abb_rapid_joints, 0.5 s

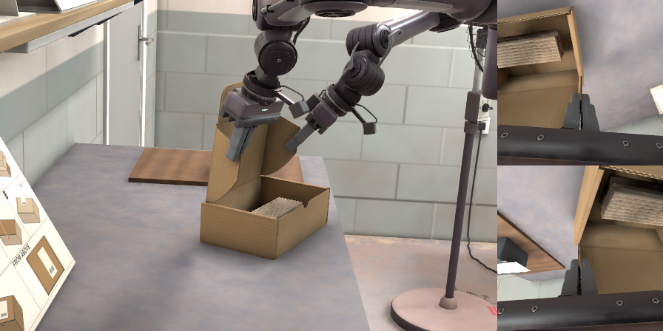R joints 76 34 -99 109 -49 -50 133, 529 -39 1018, 64 14 -76, -24 97 -2, 2. L joints 96 53 -107 108 -62 -16 128, 532 213 1049, 36 -6 -93, 24 97 3, 2. Torso joints 868. Base. Camera -129 1478 1412, 43 -86 -26, -89 -46 5
T_ROB_R: MoveAbsJ [76.4,33.9,-99.0,109.1,-49.3,-49.8,133.2], vmax, fine, tool0;
T_ROB_R: g_MoveTo 2.2;
T_ROB_L: MoveAbsJ [95.5,53.5,-106.8,108.2,-61.8,-15.7,128.0], vmax, fine, tool0;
T_ROB_L: g_MoveTo 2.2;
Set_torso [868.5];
Set_base [0.0,0.0,0.0];

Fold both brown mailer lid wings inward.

T_ROB_R: MoveAbsJ [69.2,24.2,-102.1,106.3,-49.0,-75.3,150.2], vmax, fine, tool0;
T_ROB_R: g_MoveTo 3.1;
T_ROB_L: MoveAbsJ [89.4,55.5,-108.1,118.9,-55.4,-37.9,146.3], vmax, fine, tool0;
T_ROB_L: g_MoveTo 3.1;
